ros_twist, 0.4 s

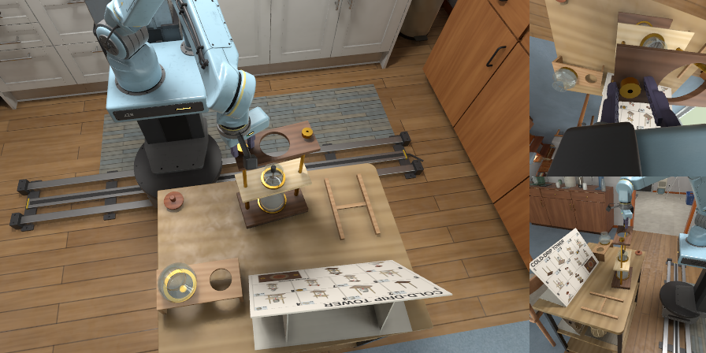R 541 284 1067, -1 -1 -100, -45 89 0, 33. Base. Camera 1002 275 1742, -49 8 -87, 15 99 0

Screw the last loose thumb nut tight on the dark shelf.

twist: {linear: {x: 0.019, y: 0.025, z: 0.001}, angular: {x: 0.01, y: 0.00, z: 2.11}}
gripper: {position: 0.033}
cmd_vel: {linear: {x: 0.000, y: 0.000}, angular: {z: 0.000}}
